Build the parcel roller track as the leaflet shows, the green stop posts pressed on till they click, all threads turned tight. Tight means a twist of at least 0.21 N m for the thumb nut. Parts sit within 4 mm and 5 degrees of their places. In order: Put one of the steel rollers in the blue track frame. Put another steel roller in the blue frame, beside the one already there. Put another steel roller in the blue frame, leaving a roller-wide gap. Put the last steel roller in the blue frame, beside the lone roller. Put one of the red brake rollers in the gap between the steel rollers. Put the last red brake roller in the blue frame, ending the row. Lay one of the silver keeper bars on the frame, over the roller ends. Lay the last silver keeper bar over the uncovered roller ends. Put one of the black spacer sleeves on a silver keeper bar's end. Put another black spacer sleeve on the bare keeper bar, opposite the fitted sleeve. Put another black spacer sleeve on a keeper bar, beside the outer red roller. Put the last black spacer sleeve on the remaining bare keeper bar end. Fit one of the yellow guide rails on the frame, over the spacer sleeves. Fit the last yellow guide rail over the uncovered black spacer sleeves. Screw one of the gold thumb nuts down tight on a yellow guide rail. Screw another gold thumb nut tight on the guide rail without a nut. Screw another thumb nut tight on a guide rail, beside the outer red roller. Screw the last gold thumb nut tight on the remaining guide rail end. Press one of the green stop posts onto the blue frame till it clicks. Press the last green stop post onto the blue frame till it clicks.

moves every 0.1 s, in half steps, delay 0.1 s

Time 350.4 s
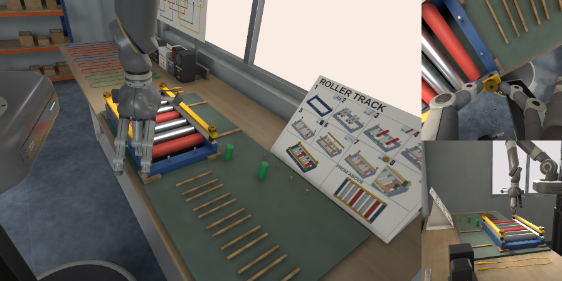C536 R467606384500600500500500400033t500471676i530625657m500527678r470624657e485463321

R500500500500504500500t500505500m500494500
R500500500500506500500t500501500m500498500
R500500500500522500500t500505499i500499501m500491497r500498502
R500500500500540500500t500510496i500495504m500483493r500495505e500500500
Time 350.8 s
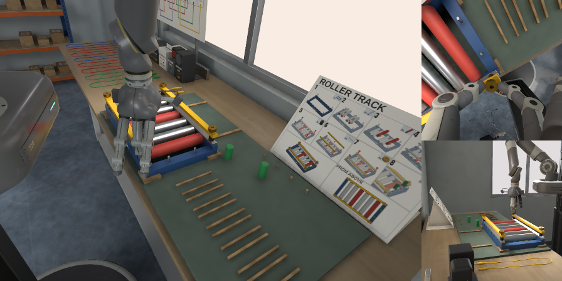C536 R468606384500600500497500400025t500474676i530625657m500523679r470624657e485463321

R500500500500564500500t500514494i500491507m500477490r500493506
R500500500500584500500m500478491r500492506e497498503
R500498500500592500500t500514495i500492506m500477491r500492506
R500498500500594500500i500492506r500492506e497496503
